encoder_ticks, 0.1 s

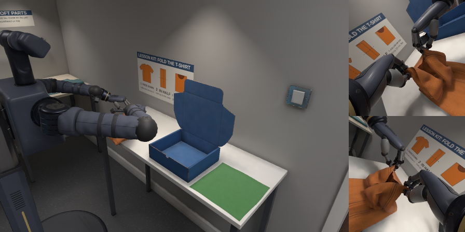R joints 83 50 -99 117 28 -30 60, 548 -60 925, 32 29 -90, 67 61 43, 0, tips 17 47 121, 24 58 125, 4 55 124, -13 51 121, -28 53 109. L joints 66 49 -79 115 36 -36 43, 556 57 925, 32 -29 -90, -68 60 -43, 0, tips 16 -47 121, 20 -60 125, 3 -55 123, -13 -53 122, -28 -54 109. Torso joints 648. Base. Camera -173 -1077 1549, 64 63 -44, 71 -71 1
2991,2617,926,3377,2371,1708,2726,0,17,47,121,24,58,125,4,55,124,-13,51,121,-28,53,109,2804,2600,1154,3361,2461,1634,2538,0,16,-47,121,20,-60,125,3,-55,123,-13,-53,122,-28,-54,109,648,0,0,2048

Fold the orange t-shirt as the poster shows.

2960,2616,935,3371,2340,1712,2734,0,19,70,108,20,39,117,4,48,121,-13,51,121,-28,53,109,2781,2598,1156,3358,2435,1641,2544,0,19,-69,108,20,-40,117,4,-48,121,-13,-53,122,-27,-55,109,648,0,0,2048
